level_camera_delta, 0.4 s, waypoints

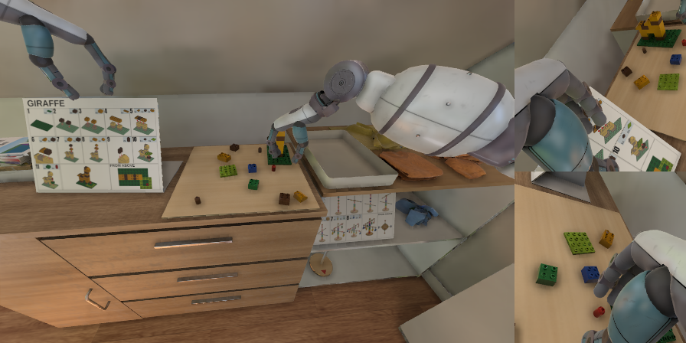R 91 286 478, 0 100 1, -84 -1 54, 46, tips 22 25 153, 30 91 154, 6 91 155. L -400 84 446, 0 100 -2, -60 -1 -80, 46, tips 22 -25 153, 29 -91 154, 5 -91 154. Base. Camera 1248, 0 59 80, 100 0 0

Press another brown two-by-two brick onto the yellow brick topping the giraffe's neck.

R499514457500552500501t500500500i500500500m500500500 L500500500500500500500t500500500i500500500m500500500 B500500500
